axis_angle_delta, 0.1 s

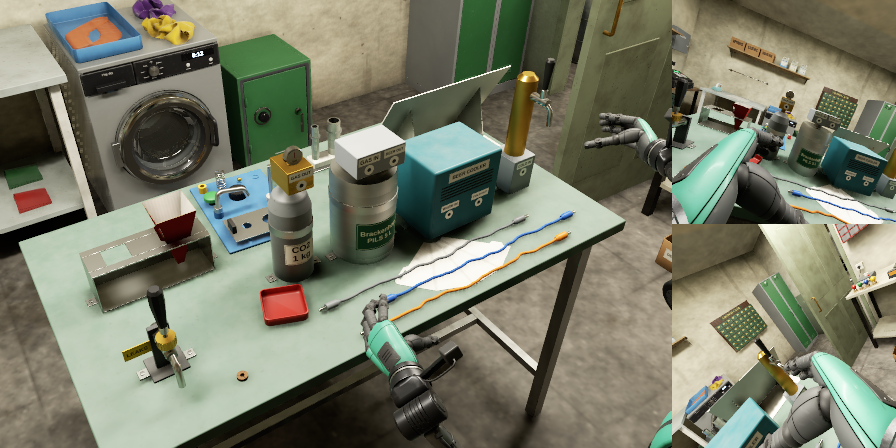R 513 -403 353, 95 12 -28, 15 -99 7, 96, tips 15 -12 123, 21 106 124, 4 106 125, -13 107 122, -28 104 102. L 568 222 226, 24 -88 -40, -94 -11 -33, 96, tips 15 12 123, 21 -106 124, 4 -106 125, -13 -107 122, -28 -104 102. Base. Camera 137 918 1083, 51 -60 -62, -76 -65 -1

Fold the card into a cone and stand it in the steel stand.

right position: 0.0 0.0 0.0
left position: 0.0 0.0 0.0; ring: 0.0 0.1 0.0
